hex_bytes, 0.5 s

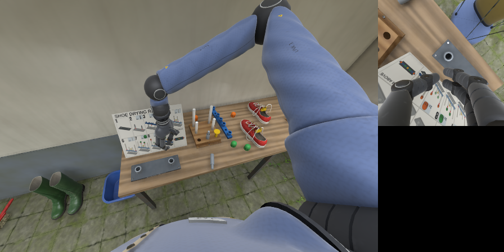R -125 604 414, -2 100 -1, -55 -2 -84, 6, tips 0 -14 174, 15 14 178, -15 14 178. Base. Head -10 47. Camera 769, 0 74 67, 100 0 0

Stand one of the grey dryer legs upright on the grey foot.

B6A63B88782080AC45B668007A880C8008417F28008417F2800800800800800
